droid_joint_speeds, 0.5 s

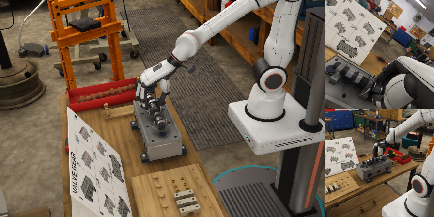R joints 10 -13 136 17 18 -29, 537 -40 137, 10 2 -99, 99 -7 10, 21, tips 21 46 176, 33 87 178, 9 89 179, -14 57 94, -31 55 85. Torso joints 472. Base. Camera 758 1172 958, -17 -81 -56, -97 24 -5

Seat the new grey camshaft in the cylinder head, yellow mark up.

[0.00, 0.00, 0.00, 0.00, 0.00, 0.00, 0.86, 0.000, -0.003, 0.000, 0.000, 0.003, 0.000, 0.000, -0.002, -0.002, 0.000, 0.000, 0.000, 0.000, 0.000, 0.000, 0.000, 0.000, 0.000, 0.000]
